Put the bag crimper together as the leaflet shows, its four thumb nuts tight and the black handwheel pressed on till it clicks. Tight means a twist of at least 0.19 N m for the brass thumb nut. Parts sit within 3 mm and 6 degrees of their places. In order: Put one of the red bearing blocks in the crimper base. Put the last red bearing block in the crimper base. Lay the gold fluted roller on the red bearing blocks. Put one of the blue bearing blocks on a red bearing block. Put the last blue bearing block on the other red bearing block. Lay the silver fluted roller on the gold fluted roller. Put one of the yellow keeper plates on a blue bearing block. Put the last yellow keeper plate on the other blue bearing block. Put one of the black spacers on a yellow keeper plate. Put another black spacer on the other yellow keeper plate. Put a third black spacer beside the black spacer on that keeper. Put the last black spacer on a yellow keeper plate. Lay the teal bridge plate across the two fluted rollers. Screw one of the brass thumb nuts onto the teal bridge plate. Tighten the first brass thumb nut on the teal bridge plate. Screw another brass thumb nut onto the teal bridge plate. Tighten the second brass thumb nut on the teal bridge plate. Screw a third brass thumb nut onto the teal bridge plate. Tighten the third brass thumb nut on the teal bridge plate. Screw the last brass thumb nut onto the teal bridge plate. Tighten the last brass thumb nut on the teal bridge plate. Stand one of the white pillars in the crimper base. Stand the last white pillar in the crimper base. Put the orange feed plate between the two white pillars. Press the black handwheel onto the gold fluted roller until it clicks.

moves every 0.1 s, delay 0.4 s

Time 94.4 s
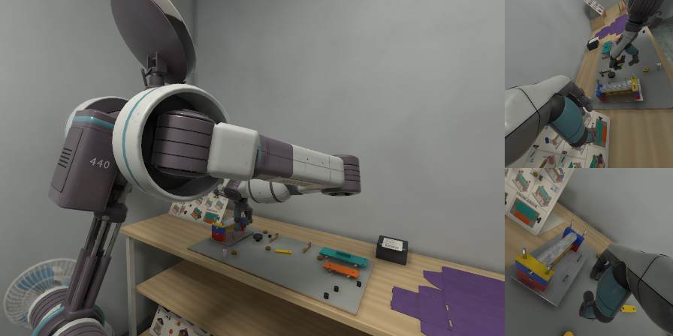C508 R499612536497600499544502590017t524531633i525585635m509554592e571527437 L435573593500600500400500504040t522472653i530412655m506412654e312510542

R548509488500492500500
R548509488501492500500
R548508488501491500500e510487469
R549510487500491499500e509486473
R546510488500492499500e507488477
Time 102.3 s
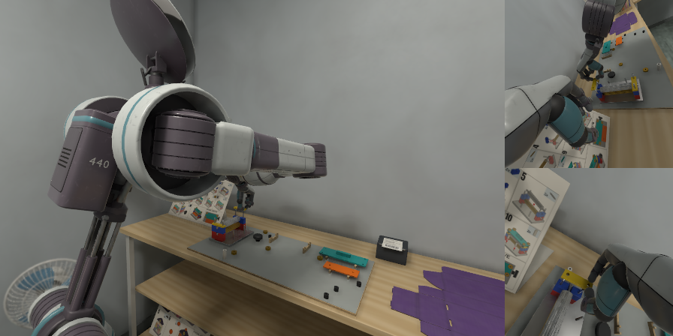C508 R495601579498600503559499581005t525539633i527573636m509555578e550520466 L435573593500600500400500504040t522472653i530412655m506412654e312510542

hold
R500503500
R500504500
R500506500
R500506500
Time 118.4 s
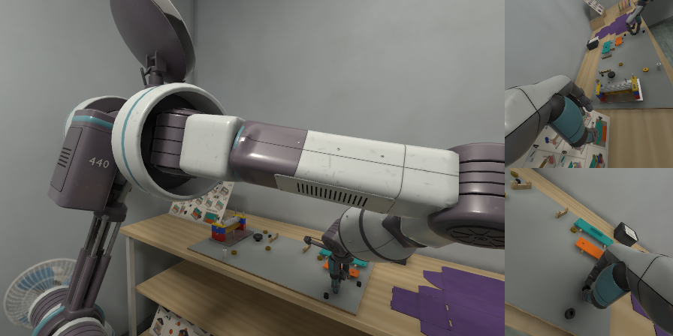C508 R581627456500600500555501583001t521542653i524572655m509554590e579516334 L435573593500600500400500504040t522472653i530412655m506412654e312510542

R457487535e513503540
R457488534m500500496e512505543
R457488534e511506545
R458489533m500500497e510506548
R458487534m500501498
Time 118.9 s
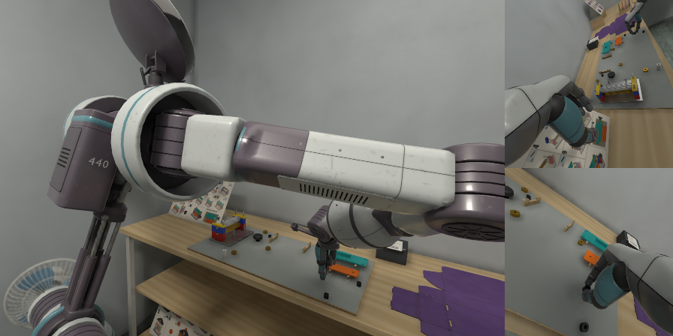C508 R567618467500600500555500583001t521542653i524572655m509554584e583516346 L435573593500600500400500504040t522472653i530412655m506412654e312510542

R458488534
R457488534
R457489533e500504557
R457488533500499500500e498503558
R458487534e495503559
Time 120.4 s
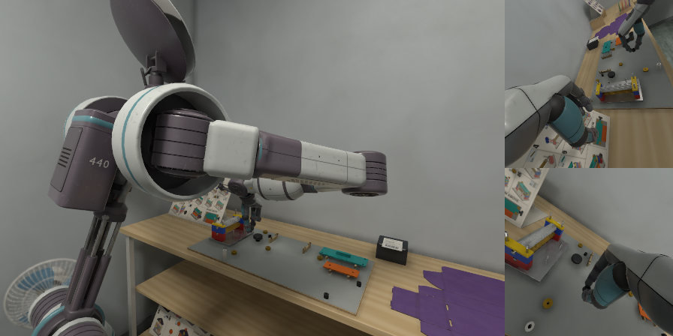C508 R499599520499600499555501584001t521542653i524572655m509555579e574523432 L435573593500600500400500504040t522472653i530412655m506412654e312510542

R457488533t504512497m500501499
R457490534
R458493533
R466502527
R479514516
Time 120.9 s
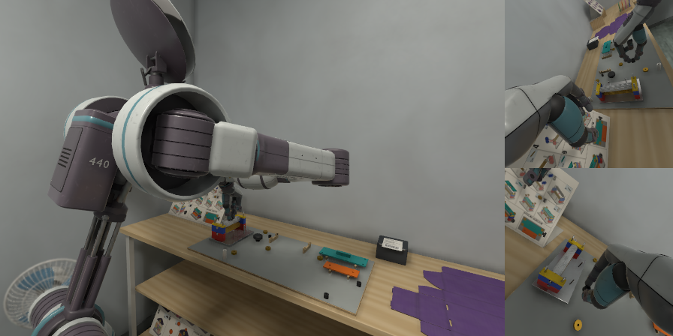C508 R477593537499600499555501583001t521542653i524572655m509555579e558523457 L435573593499600500400499504040t522472653i530412655m506412654e312510542

R492518506
hold
hold
hold
R499501500
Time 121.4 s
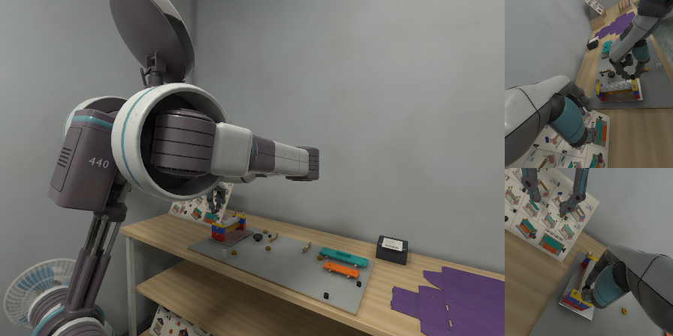C508 R459594550500600499555501583001t523542653i524572655m509556579e544525470 L435573594500600500400500504040t522472653i530412655m506412654e312510542

hold
hold
R500501500
Rt501512496
hold
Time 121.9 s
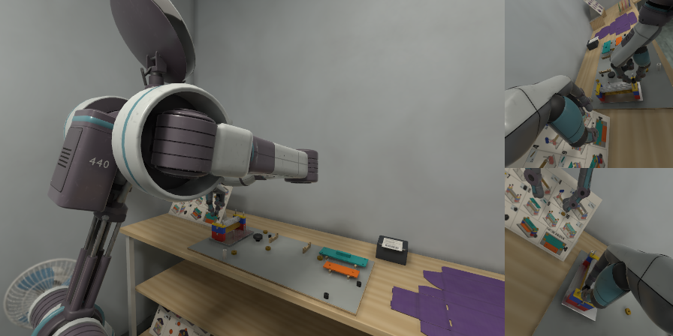C508 R460595550499600500555501584001t523542653i524572655m509556579e544526470 L435573593500600500400500504040t522472653i530412655m506412654e312510542

hold
R500500501
R501501501501500499500
R501502501
R501503501501500499500
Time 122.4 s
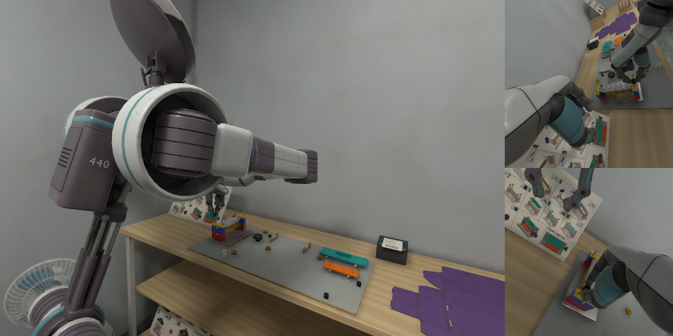C508 R460596550499600500555501584001t522542653i524572655m509556579e544526470 L435573593500600500400500504040t522472653i530412655m506412654e312510542

R500503501
R500504500
R500505500
R500506500
R500506500
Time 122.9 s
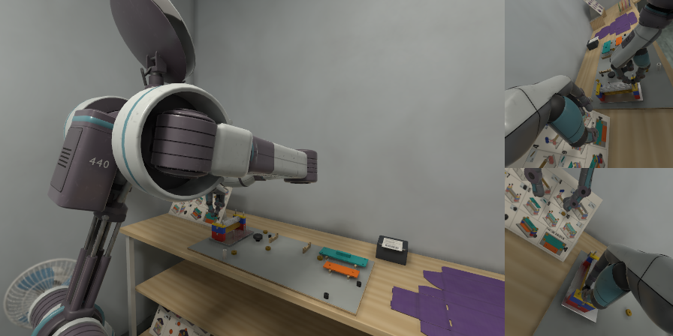C508 R460597551501600501555499584001t522542653i524572655m509556579e544526470 L435573593500600500400500504040t522472653i530412655m506412654e312510542

R500505500
R500505500
R500505500
R500505500
R500505500e499506499
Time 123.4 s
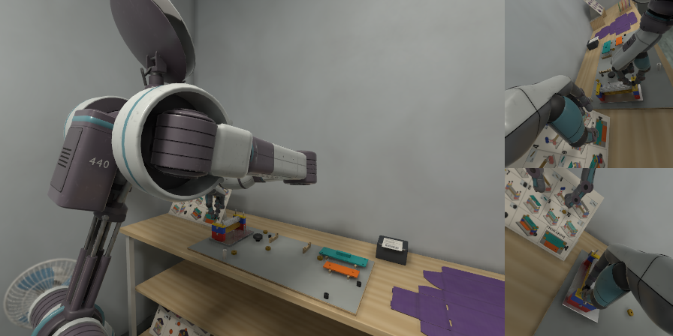C508 R460600551501600501555499584001t522542653i524572655m509556579e543527470 L435573593500600500400500504040t522472653i530412655m506412654e312510542

R500505500
R500506500
R500506500
R500506500
R500505500
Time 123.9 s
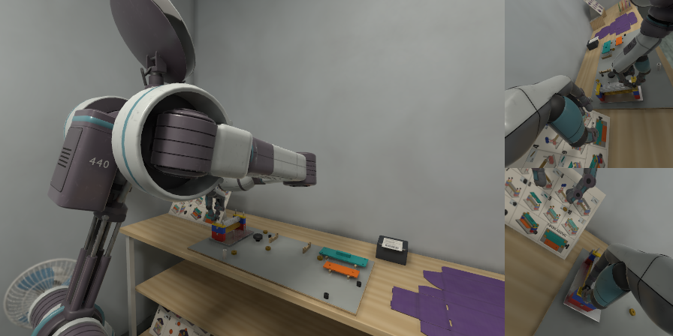C508 R460602551501600501555499584001t522542653i524572655m509556579e543530470 L435573593500600500400500504040t522472653i530412655m506412654e312510542

R500505500
R500504500
hold
hold
R500501500t501506499i501494499 L490496507
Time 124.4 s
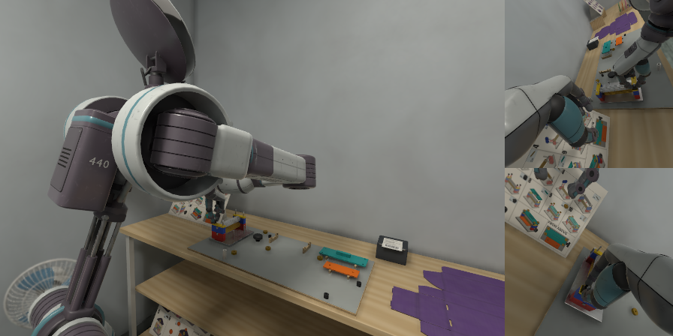C508 R460605551501600501555499584001t522542653i524572655m509556579e543531469 L435573593500600500400500504040t522472653i530412655m506412654e312510542

R500500501t500499500i500499500 L480491514
Ri500501500 L474488518
L475490516
Rt501500500i500501500 L485493510
Ri500501500 L495497503
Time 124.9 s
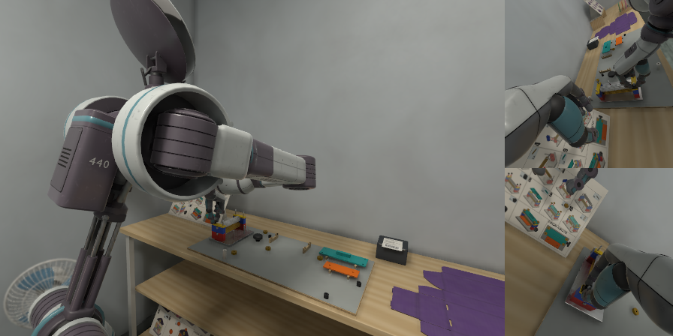C508 R460605551501600501555499584003t522541653i524572656m509556578e543531470 L431571596500600500400500504040t522472653i530412655m506412654e311509540

Rt500495500i499505500m500500501
R500498500t500491500i499511499m500500502
R501486499i499508500m500498508
R504474497t500496500m500498510
R517472490500501500500t500501500i500501500m500500506
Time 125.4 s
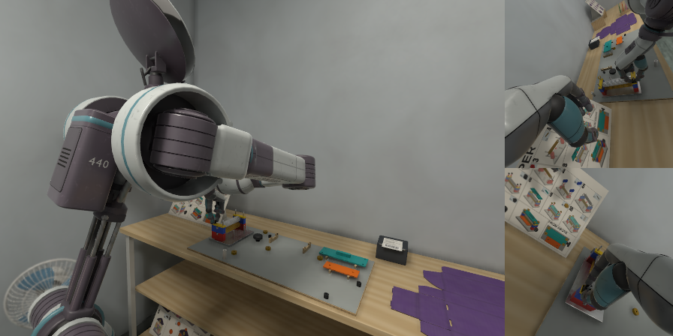C508 R460605551501600501555499584006t522539653i524574655m509556579e543531470 L425569600500600500400500504040t522472653i530412655m506412654e308506538

R532480480500502500500m500501505
R544492474500502501500m500500503e536495465 L501500500
R548502471500502501500m500500503
R549508470499503500500m500500502
R548508471499503500500m500500502
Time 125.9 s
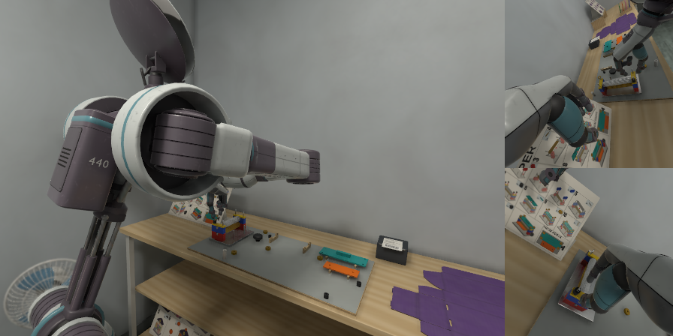C508 R466595547501600501556498583015t522533653i523583655m509555588e550525465 L424569600500600500400500504040t522472653i530412655m506412654e308506538

R547508472499503500500
R548509471
R548508471499502500500
R549508470500503500500
R548508471500503500500
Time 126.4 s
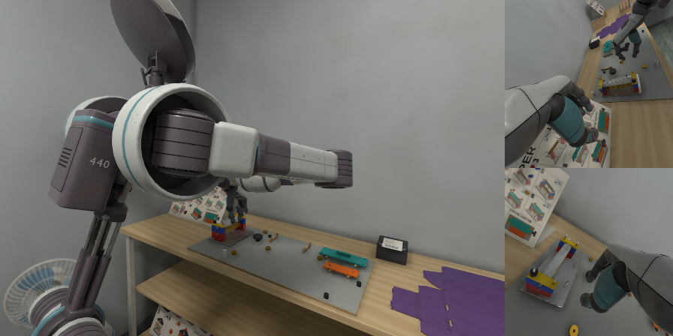C508 R492598532500600501560499580015t522533653i523583655m509554592e568524443 L425569600500600500400500504040t522472653i530412655m506412654e309506538

R547509471499503500500
R548508471499503500500
R548508471500503500500
R548508471
R548508471500502500500
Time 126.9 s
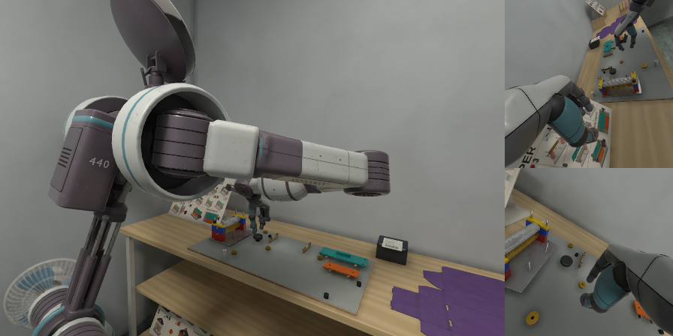C508 R520603516500600501564499577015t522533653i523583655m509554592e581522416 L425568600500600500400500504040t522472653i530412655m506412654e309506538

R548507471500503500500
R548508471500503500500e504492451
R548508471500503500500
R548508471
R547508470499502501500
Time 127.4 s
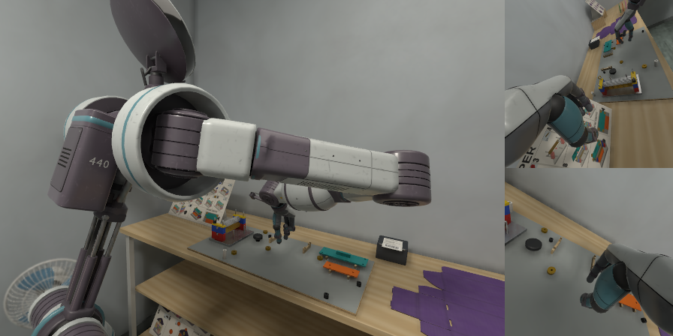C508 R543606502500600501567499574015t522533653i523583655m509554592e587520388 L425568600500600500400500504040t522472653i530412655m506412654e309506538

R548508470499503501500
R548508471500503500500e495493461
R548508471500503500500e494493464
R548508471500503500500e493495466
R548509471500503500500e493496469
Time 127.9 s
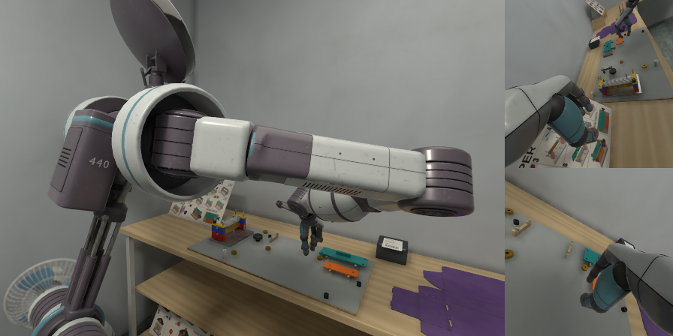C508 R568610487499600500570501571015t522533653i523583655m509554592e587517364 L425568600500600500400500504040t522472653i530412655m506412654e309506538

R548509471e493496472
R545509473500502500500e493498475
R534513479500502500500e495501485
R521515487e498502494
R509512494500501499500
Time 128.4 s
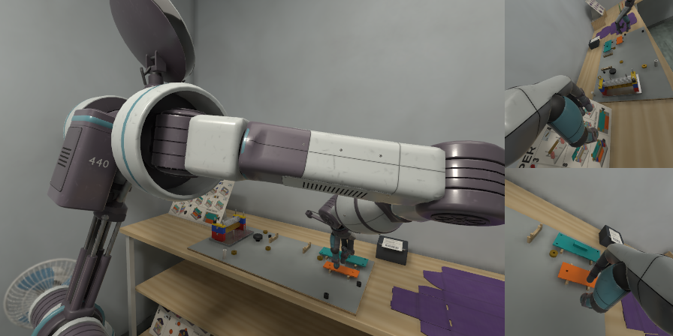C508 R594615472499600500573501568015t522533653i523583655m509554592e584514347 L424569600500600500400500504040t522472653i530412655m506412654e309506538

hold
hold
hold
hold
hold
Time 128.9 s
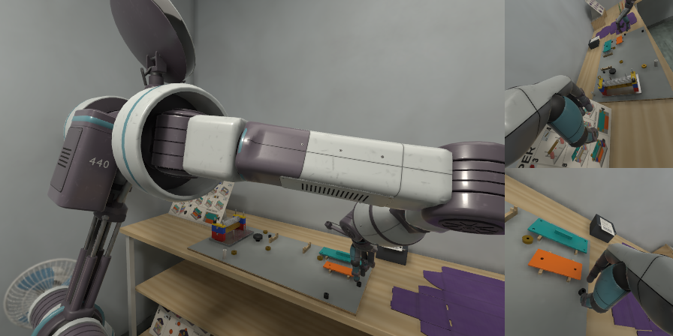C508 R604620465499600500575500567015t522533653i523583655m509554592e582515343 L425568600500600500400500504040t522472653i530412655m506412654e309506538

R501500500
R501499500
hold
hold
hold
R500501500
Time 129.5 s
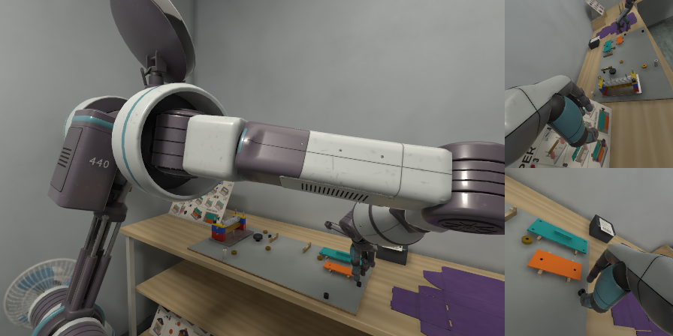C508 R604620465500600500575500567015t522533653i523583655m509554592e582515343 L425569600500600500400500504040t522472653i530412655m506412654e309506538

R500502500
R499504499
R499505499
R499506499
R500505500
R500505500
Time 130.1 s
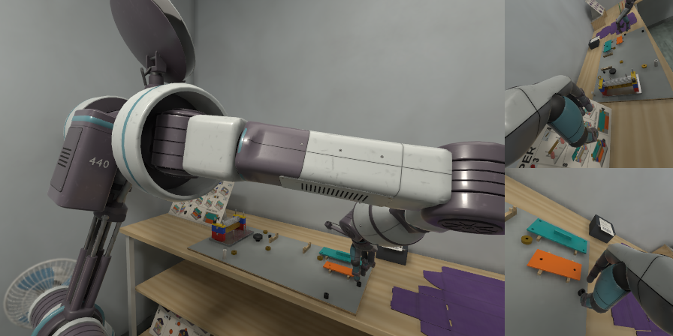C508 R604621465500600500575500567015t522533653i523583655m509554592e582515343 L425568600500600500400500504040t522472653i530412655m506412654e309506538

R500505500
R500506500
R500506500
R500506500
R500505500
